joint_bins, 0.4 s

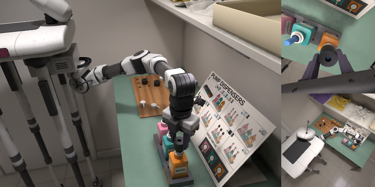R joints 22 111 91 63 71 99 -123, 592 -511 185, 0 0 -100, 59 -81 0, 40. Torso joints 586. Base. Camera 406 -1012 703, 11 85 -52, 98 -17 -6

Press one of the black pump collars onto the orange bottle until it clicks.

127 124 125 130 132 128 126 67 128 128 128 128
